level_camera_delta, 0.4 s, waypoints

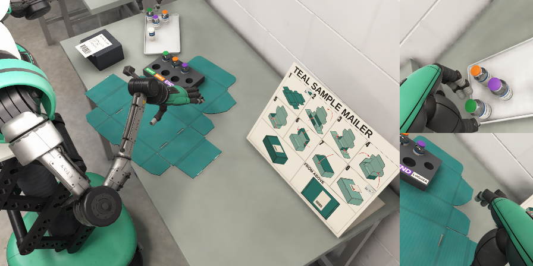R -86 1009 860, 0 100 0, 76 0 65, 96, tips 15 -36 106, 21 130 107, 4 130 108, -12 131 104, -30 123 86. L -213 1064 1461, -1 100 1, -94 0 -34, 36, tips 15 -22 124, 23 -72 126, 6 -72 125, -10 -40 66, -21 -40 59. Base. Camera 1947, -1 79 61, 100 1 0

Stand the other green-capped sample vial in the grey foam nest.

R500500500t500500500i500500500m500500500r500499500l499502498 L500504499500500500501t500500501i500500500m500500500r500500500l500500499 B500500500
